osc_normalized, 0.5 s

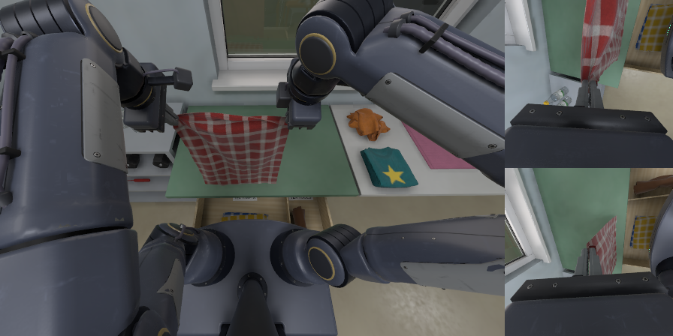R 339 -90 1197, 41 0 -91, -91 1 -41, 2. L 339 192 1189, 42 -1 -91, -91 0 -42, 2. Base. Head 0 60. Camera 37 0 1481, 50 0 -87, 0 -100 0

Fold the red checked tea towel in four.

[0.090, 0.001, -0.080, -0.003, 0.019, 0.001, 0.97, 0.091, -0.002, -0.111, -0.003, 0.024, 0.011, 0.96, 0.000, 0.000, 0.000, 0.000, 0.000]
